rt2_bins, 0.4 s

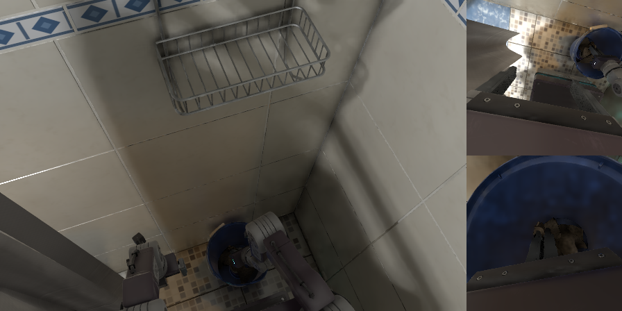R 424 -77 145, 41 23 -88, 17 -97 -18, 3. L 334 173 518, 0 0 -100, 0 -100 0, 110. Camera 73 57 1689, 43 -16 -89, -33 -94 0

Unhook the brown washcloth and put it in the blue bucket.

0 128 128 128 127 128 128 155 128 128 128 128 128 128 0
